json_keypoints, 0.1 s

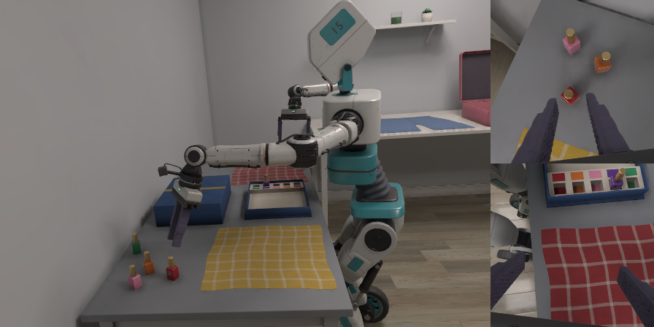R 339 -244 176, 0 39 -92, 100 0 0, 128. L 507 689 123, 27 27 -92, 70 -71 0, 40. Base. Camera -50 1553 648, 33 -90 -29, -94 -32 -8
{"right": {"points": [339.8, -291.3, 286.0, 265.4, -244.7, 175.8, 413.4, -244.1, 175.4]}, "left": {"points": [473.8, 656.9, 234.0, 527.6, 668.2, 123.2, 485.8, 710.5, 123.2]}, "base": [0.0, 0.0, 0.000]}

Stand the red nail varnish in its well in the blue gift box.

{"right": {"points": [339.9, -291.5, 285.9, 265.4, -244.9, 175.7, 413.4, -244.3, 175.3]}, "left": {"points": [476.6, 671.8, 232.5, 530.9, 684.3, 122.1, 489.0, 726.5, 122.3]}}
